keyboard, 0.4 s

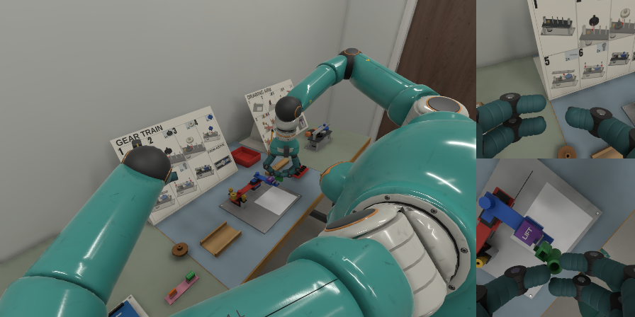R 137 464 665, 0 100 4, 100 0 -2, 2, tips 0 -13 130, 12 11 132, -12 1 127. L -224 356 478, -33 65 68, 90 0 44, 17, tips 0 18 129, 12 -17 131, -12 -16 130. Base. Camera 589, -1 51 86, 100 2 0

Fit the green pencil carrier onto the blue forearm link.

R> a1 f1 s1 x2
